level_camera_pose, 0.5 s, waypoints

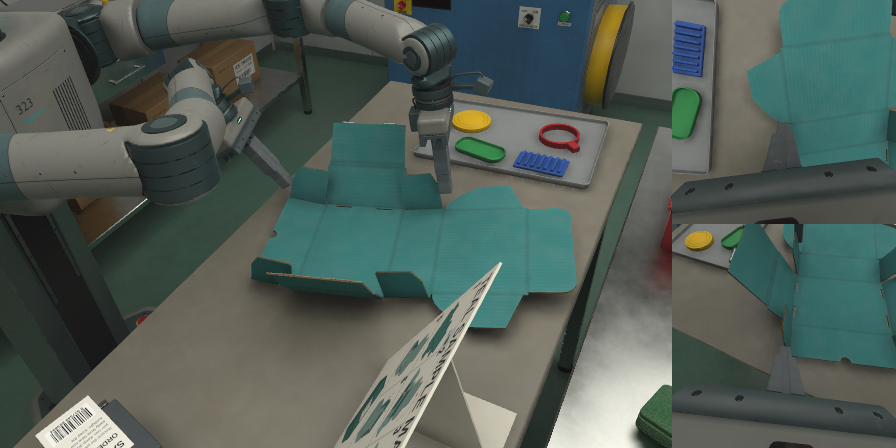R -171 679 971, 54 84 -5, -23 9 -97, 0. L 135 671 899, 11 99 -9, -23 -6 -97, 0. Base. Camera 1580, -6 64 77, 99 10 0
R457670493554584495477509403000 L534668475511599491477494403000 B500500500

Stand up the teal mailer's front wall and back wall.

R471661489554584494477509403000 L523660477512598486477489403000
